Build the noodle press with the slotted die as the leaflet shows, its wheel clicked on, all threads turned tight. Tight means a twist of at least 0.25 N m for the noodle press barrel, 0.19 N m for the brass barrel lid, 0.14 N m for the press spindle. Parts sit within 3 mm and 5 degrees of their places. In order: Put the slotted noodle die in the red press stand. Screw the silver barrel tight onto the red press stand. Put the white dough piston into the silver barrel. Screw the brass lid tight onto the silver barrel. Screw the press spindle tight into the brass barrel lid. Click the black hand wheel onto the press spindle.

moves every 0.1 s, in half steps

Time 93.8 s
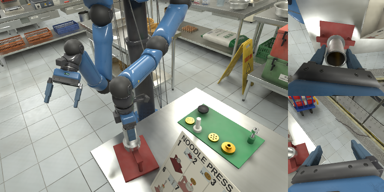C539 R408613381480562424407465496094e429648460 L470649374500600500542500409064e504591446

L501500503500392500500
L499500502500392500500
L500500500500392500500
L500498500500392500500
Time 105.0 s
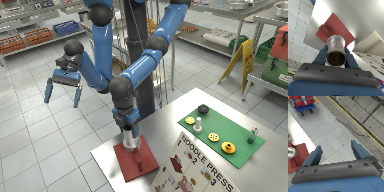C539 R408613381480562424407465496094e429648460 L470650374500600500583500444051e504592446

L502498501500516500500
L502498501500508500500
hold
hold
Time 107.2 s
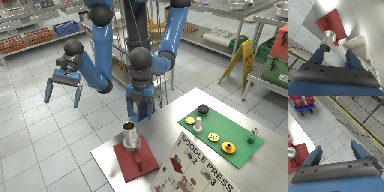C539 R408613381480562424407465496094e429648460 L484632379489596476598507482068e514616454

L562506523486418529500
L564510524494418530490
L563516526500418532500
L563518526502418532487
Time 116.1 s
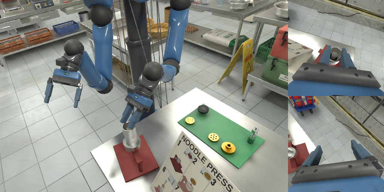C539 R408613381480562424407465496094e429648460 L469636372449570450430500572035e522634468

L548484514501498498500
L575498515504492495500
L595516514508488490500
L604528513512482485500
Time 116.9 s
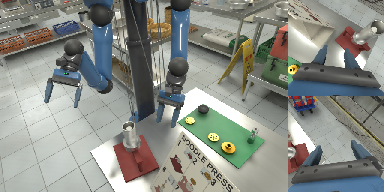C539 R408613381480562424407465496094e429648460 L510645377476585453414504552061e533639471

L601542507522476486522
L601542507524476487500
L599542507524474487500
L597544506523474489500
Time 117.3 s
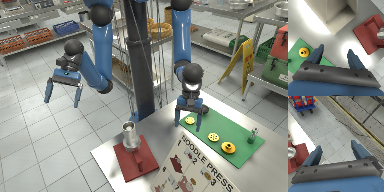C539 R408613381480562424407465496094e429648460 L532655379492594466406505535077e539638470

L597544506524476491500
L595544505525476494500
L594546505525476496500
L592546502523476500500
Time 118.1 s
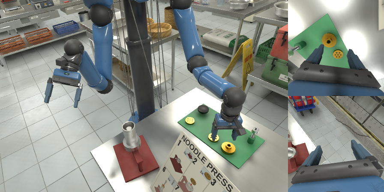C539 R408613381480562424407465496094e429648460 L573676379500600499400500504077e555627459

L549540487
L527530488500498500500
L511520493
L501508496
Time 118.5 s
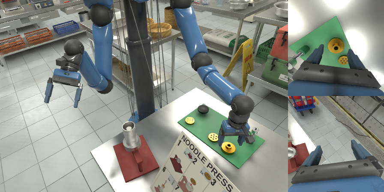C539 R408613381480562424407465496094e429648460 L578683377500600500400500502077e559621455

hold
hold
hold
L500518500
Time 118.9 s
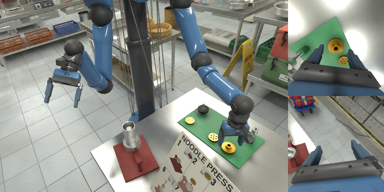C539 R408613381480562424407465496094e429648460 L578683377500600499400500502077e559621455

L501534498502500501500
L501536498
L501530498
L500522500
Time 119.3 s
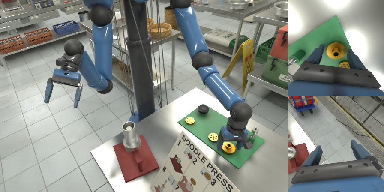C539 R408613381480562424407465496094e429648460 L578691377500600501400500502077e560619453

L500512500
hold
hold
L500500500500500500473
hold
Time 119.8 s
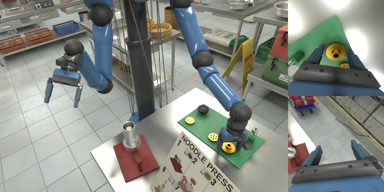C539 R408613381480562424407465496094e429648460 L578692377500600500400500502077e560618453

hold
hold
hold
hold
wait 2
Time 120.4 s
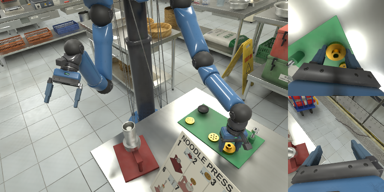C539 R408613381480562424407465496094e429648460 L578692377500600500400500502059e560618453

L493470502
L487440502
L468422502500504500500
L446414503500508500500
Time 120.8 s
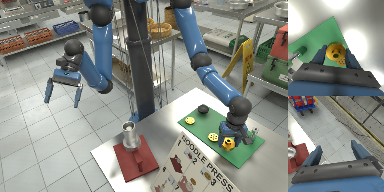C539 R408613381480562424407465496094e429648460 L575681377500600500400500504059e557622455

L429418503501512498500
L421426502500516500500
L413434502500518500500
L411438501500518500500
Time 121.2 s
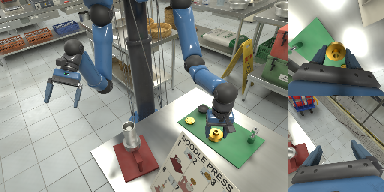C539 R408613381480562424407465496094e429648460 L558665377500600500401500515059e549624455

L409442500494518500500
L407446500487518502500
L405450499482520502500
L406450497480520502500
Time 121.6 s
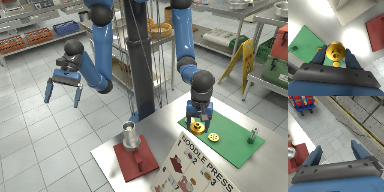C539 R408613381480562424407465496094e429648460 L537653377499600491404502529059e540625456

L404454496482518502500
L402456496487518502500
L401458498491518501500
L399460499493518502500
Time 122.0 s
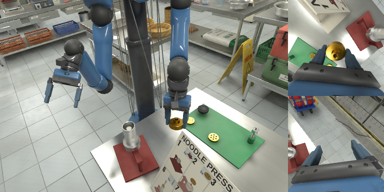C539 R408613381480562424407465496094e429648460 L515643376496598480409505542059e530625457

L399464499497518501500
L399464499502520501500
L401468500509518499500
L403472500514516496500
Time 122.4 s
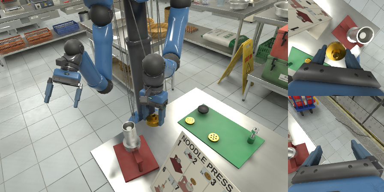C539 R408613381480562424407465496094e429648460 L492636376494598483416504555059e518616453

L417478501520512492500
L434484501525506490500
L442490497520504492500
L442498491
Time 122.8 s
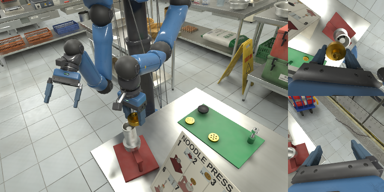C539 R408613381480562424407465496094e429648460 L476633375500600500420500560059e507596446

L459506490503502499500
L482512492
L495510496
hold
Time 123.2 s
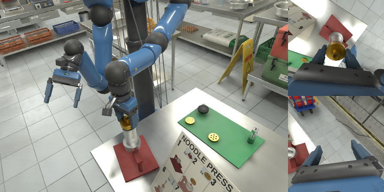C539 R408613381480562424407465496094e429648460 L470635374501600501421500561059e504587445

hold
hold
L500506500497500501500
L499514497
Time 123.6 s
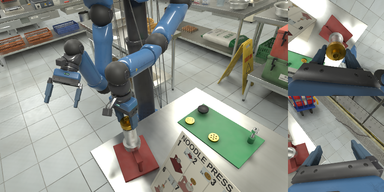C539 R408613381480562424407465496094e429648460 L470636374500600500421500561059e504589445

L499516497
L500512500
L499508502
L500506500
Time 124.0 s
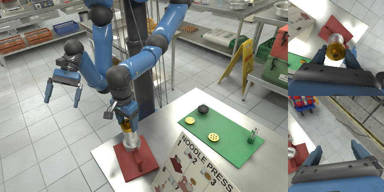C539 R408613381480562424407465496094e429648460 L470639373500600500421500561059e504589445

L500502500
hold
hold
L500502500500546500500
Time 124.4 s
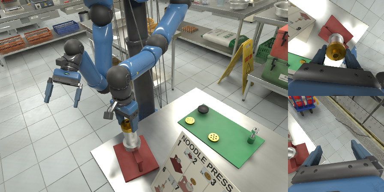C539 R408613381480562424407465496094e429648460 L470639373500600500421500561059e504589445

L500502500500592500500
L500502500500608500500
L500502500500608500500
L500502500500608500500
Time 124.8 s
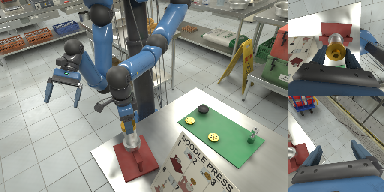C539 R408613382480562424407465496094e429648460 L470639374500600500485500599059e504589445

L500502500500608500500
L500502500500608500500
L500502500500610500500
L500502500500610500500
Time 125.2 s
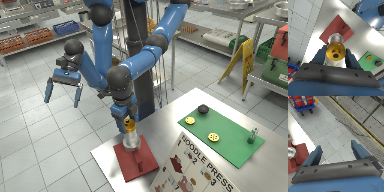C539 R408613382480562424407465496094e429648460 L470640374500600500564500577059e504589445

L500502500500608500500
L500502500500608500500
L500502500500608500500
L500502500500610500500
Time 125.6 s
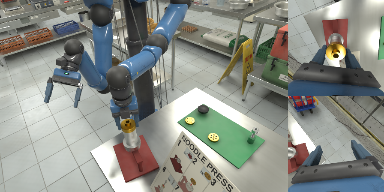C539 R408613382480562424407465496094e429648460 L470640374500600501600500505059e504589445

L501502498500610500500
L501502498500610500500
L501502498500608500500
L501500498500608500500
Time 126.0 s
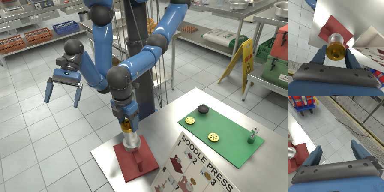C539 R408613382480562424407465496094e429648460 L470640374500600500570500429059e504589445

L501500498500608500500
L499500497500608500500
L499500497500610500500
L498500499500610500500
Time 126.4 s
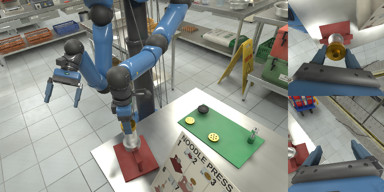C539 R408613382480562424407465496094e429648460 L470640374501600500494500400059e504589445

L498500499500608500500
L498500499500608500500
L498502499500600500513
L498502499500562500500
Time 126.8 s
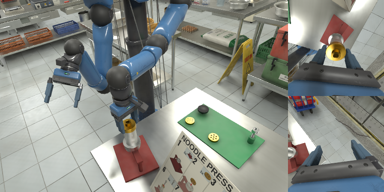C539 R408613382480562424407465496094e429648460 L470640373500600500424500435059e504589445

L500502500500522500500
hold
hold
hold
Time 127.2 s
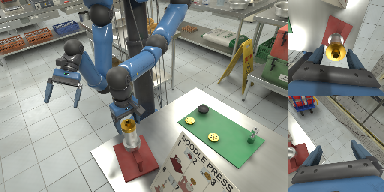C539 R408613381480562424407465496094e429648460 L470640373500600500418500443072e504590445

hold
hold
hold
L500500500500454500500
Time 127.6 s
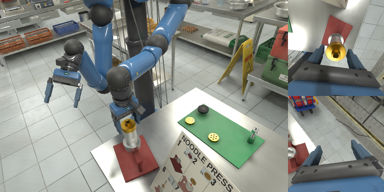C539 R408613381480562424407465496094e429648460 L470640373500600500421500439072e504590445

L500500500500408500500
L500498500500392500500
L499498502500390500500
L499498502500392500500
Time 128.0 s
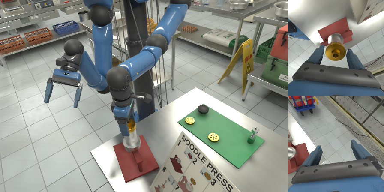C539 R408613381480562424407465496094e429648460 L470640373501600500491500400072e504589445

L499500502500392500500
L500500500500392500500
L500500500500390500500
L500498500500390500500
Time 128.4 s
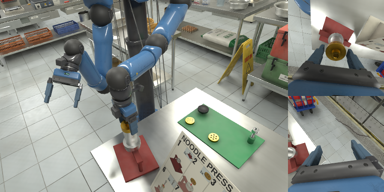C539 R408613381480562424407465496094e429648460 L470640373501600500568500427072e504589445

L499498502500392500500
L499498502500392500500
L500500500500392500500
L500500500499392502500
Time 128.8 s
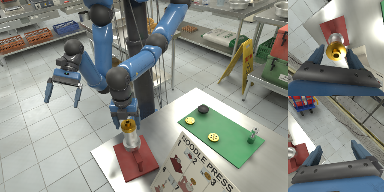C539 R408613381480562424407465496094e429648460 L470640373500600500600500501072e504588445

L500498500499392502500
L500500500500392500500
L500500500500390500500
L499500502500390500500
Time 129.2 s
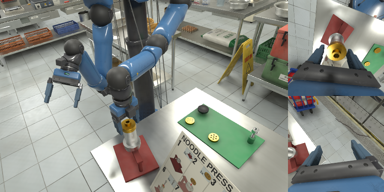C539 R408613381480562424407465496094e429648460 L470640373500600500566500575072e504589445

L499498502500392500500
L499500502500392500500
L500500500500392500500
L500500500500392500500
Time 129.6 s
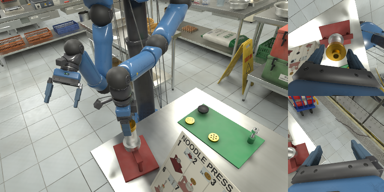C539 R408613381480562424407465496094e429648460 L470640374500600500488500599072e504590445

L500498500499392502500
L502500501499390502500
L502500501500398500500
L500498500500438500500
